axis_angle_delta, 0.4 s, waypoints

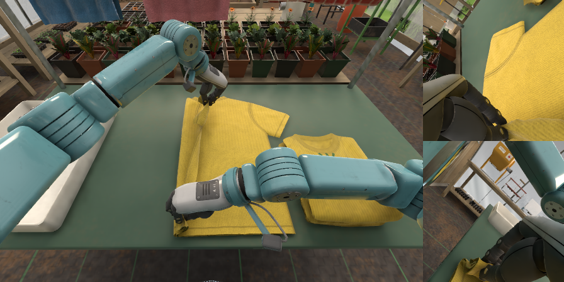R 320 61 44, 0 36 -93, 0 93 36, 0, tips 15 38 125, 22 50 126, 7 50 126. L 670 8 73, 17 22 -96, -39 91 14, 0, tips 15 -36 125, 21 -49 125, 3 -47 125. Base. Head 0 50. Camera 198 0 436, 64 0 -77, 0 -100 0

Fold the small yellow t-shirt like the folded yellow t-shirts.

right position: 0.0 -0.3 -1.5; rotation: 1.00 0.00 0.01 3.2; thumb: 0.5 3.5 -1.7; index: -0.5 -2.4 -1.3; middle: -0.2 -1.3 -0.7
left position: 0.0 -1.2 -3.7; rotation: 0.77 -0.58 -0.29 3.0; thumb: 0.5 -3.5 -1.7; index: -0.3 2.3 -1.2; middle: 0.2 1.0 -0.6
base: 0.0 0.0 0.0
head: 0.0 -0.1
